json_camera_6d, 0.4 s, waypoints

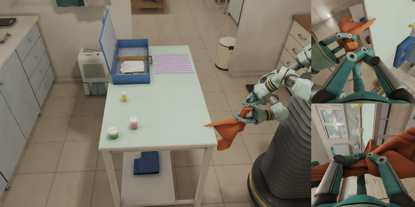R 448 77 1365, -100 8 5, 9 98 20, 0, tips 0 -8 142, 3 1 144, -10 -4 146. L 467 0 1296, -52 51 68, -84 -18 -51, 24, tips 0 -14 138, 0 19 139, 26 -8 133. Base. Camera 1855, -1 -75 -66
{"right": {"position": [0.448, 0.077, 1.365], "rotation": [0.029, -0.198, 0.980, 0.091, 0.977, 0.195], "gripper": 0.000, "thumb": [0.000, -0.008, 0.142], "index": [0.003, 0.001, 0.144], "middle": [-0.010, -0.004, 0.146]}, "left": {"position": [0.467, 0.000, 1.296], "rotation": [0.139, 0.838, -0.527, -0.842, -0.180, -0.508], "gripper": 0.024, "thumb": [0.000, -0.014, 0.138], "index": [0.000, 0.019, 0.139], "middle": [0.026, -0.008, 0.133]}, "base": [0.000, 0.000, 0.000]}

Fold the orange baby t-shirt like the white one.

{"right": {"position": [0.462, 0.086, 1.368], "rotation": [0.018, -0.199, 0.980, 0.121, 0.973, 0.195], "gripper": 0.036, "thumb": [0.000, 0.013, 0.128], "index": [-0.027, -0.016, 0.113], "middle": [0.028, -0.016, 0.112]}, "left": {"position": [0.464, -0.002, 1.295], "rotation": [0.142, 0.832, -0.536, -0.847, -0.178, -0.502], "gripper": 0.050, "thumb": [0.000, -0.026, 0.126], "index": [-0.032, 0.019, 0.112], "middle": [0.032, 0.018, 0.115]}, "base": [0.000, 0.000, 0.000]}
